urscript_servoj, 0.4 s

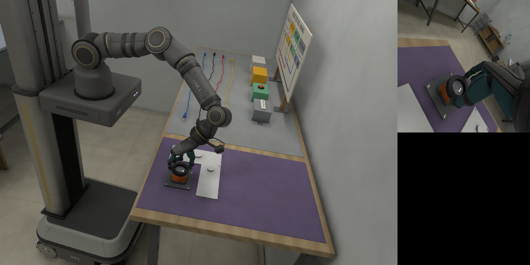R joints -7 68 -42 65 12 82 128, 465 -201 54, 0 0 -100, -90 -43 0, 35, tips 13 6 105, 13 69 105, 6 38 53. Torso joints 576. Base. Camera 603 -883 701, -11 80 -58, 97 23 13
servoj([-0.1167, 1.1948, -0.7284, 1.1395, 0.2121, 1.4342, 2.2373])
rq_move(145)
set_thumb([0.013, 0.006, 0.105])
set_index([0.013, 0.069, 0.105])
set_middle([0.006, 0.038, 0.053])
set_torso([0.576])
set_base([0.000, 0.000, 0.0000])

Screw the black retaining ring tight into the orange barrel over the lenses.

servoj([0.1305, 1.3554, -0.6901, 0.7482, 0.4690, 1.8072, 2.7301])
rq_move(192)
set_thumb([0.015, 0.020, 0.104])
set_index([0.014, 0.055, 0.103])
